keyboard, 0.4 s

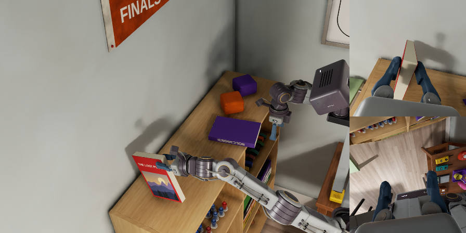R 297 992 1078, 0 100 0, 51 0 86, 72. L -136 949 915, -83 27 49, 51 0 86, 25. Base. Camera 1189, -6 63 77, 100 10 0

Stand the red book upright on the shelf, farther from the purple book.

L> d28 f18 s16 x25
